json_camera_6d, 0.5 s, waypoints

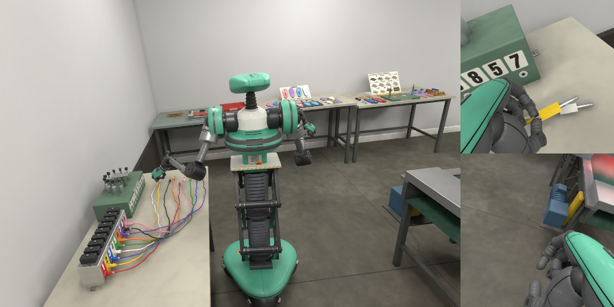R 558 -127 1979, -1 74 68, 100 6 -6, 7, tips 18 31 106, 18 63 108, 6 43 74, -10 40 66, -22 39 60. L -496 186 1936, 5 73 69, 99 -14 8, 0, tips 18 -43 105, 18 -59 107, 7 -44 65, -10 -41 58, -21 -40 53. Base. Camera 1766, -9 -91 -40
{"right": {"position": [0.558, -0.127, 1.979], "rotation": [0.084, -0.675, 0.733, 0.996, 0.061, -0.058], "gripper": 0.007, "thumb": [0.018, 0.031, 0.106], "index": [0.018, 0.063, 0.108], "middle": [0.006, 0.043, 0.074], "ring": [-0.010, 0.040, 0.066], "little": [-0.022, 0.039, 0.060]}, "left": {"position": [-0.496, 0.186, 1.936], "rotation": [-0.150, -0.675, 0.722, 0.988, -0.136, 0.079], "gripper": 0.000, "thumb": [0.018, -0.043, 0.105], "index": [0.018, -0.059, 0.107], "middle": [0.007, -0.044, 0.065], "ring": [-0.010, -0.041, 0.058], "little": [-0.021, -0.040, 0.053]}, "base": [0.000, 0.000, 0.000]}

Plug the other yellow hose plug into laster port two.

{"right": {"position": [0.558, -0.127, 1.980], "rotation": [0.084, -0.674, 0.733, 0.996, 0.062, -0.058], "gripper": 0.007, "thumb": [0.018, 0.031, 0.107], "index": [0.018, 0.063, 0.108], "middle": [0.006, 0.043, 0.074], "ring": [-0.010, 0.040, 0.065], "little": [-0.021, 0.039, 0.060]}, "left": {"position": [-0.496, 0.180, 1.934], "rotation": [-0.162, -0.673, 0.722, 0.986, -0.143, 0.089], "gripper": 0.000, "thumb": [0.022, -0.066, 0.085], "index": [0.025, -0.034, 0.089], "middle": [0.007, -0.045, 0.063], "ring": [-0.010, -0.042, 0.057], "little": [-0.021, -0.042, 0.051]}, "base": [0.000, 0.000, 0.000]}
